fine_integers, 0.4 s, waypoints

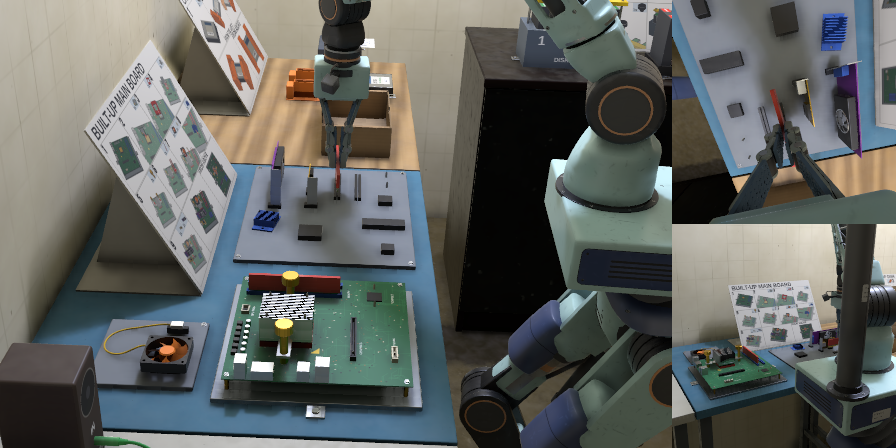R 455 -247 71, 1 0 -100, 99 11 1, 4. Base. Camera 344 1208 727, 7 -88 -48, -100 -9 3
45526,-24671,7143,20895,23340,47,447,0,0,0

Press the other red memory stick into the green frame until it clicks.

46211,-15534,10819,16012,26956,107,2,0,37,0
